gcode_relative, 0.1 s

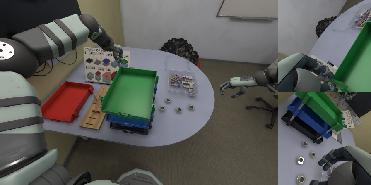R 549 -351 307, 0 -1 -100, 39 92 -1, 31, tips 13 17 104, 20 61 105, 5 61 105, -9 34 55. L 645 229 368, 1 -1 -100, -98 21 -1, 6, tips 13 -30 104, 20 -46 105, 5 -50 105, -8 -36 47. Base. Camera 132 14 706, 65 12 -75, 19 -98 0

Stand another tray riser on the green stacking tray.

T1 G91 G1 X0.0 Y0.0 Z0.0 A0.0 B0.0 C0.0 S31.1
T2 G91 G1 X2.4 Y-23.5 Z-1.4 A0.2 B0.0 C-1.8 S0.0
